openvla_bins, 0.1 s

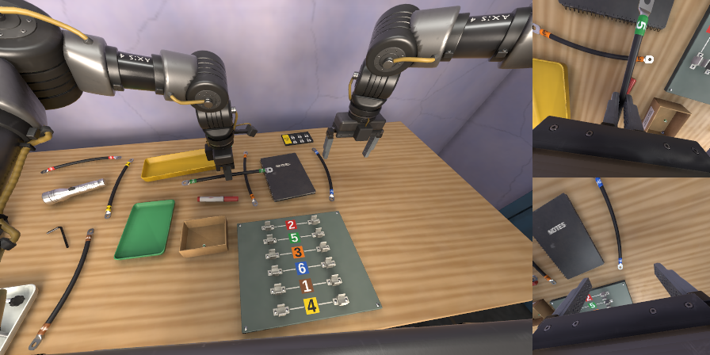R 233 -71 565, 0 67 75, 100 -4 4, 110. L -116 -10 591, 0 67 74, 21 73 -65, 10. Base. Camera 1390, 0 -66 -75

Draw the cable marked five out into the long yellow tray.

128 128 128 128 128 128 255 114 120 136 128 128 128 0 128 128 128
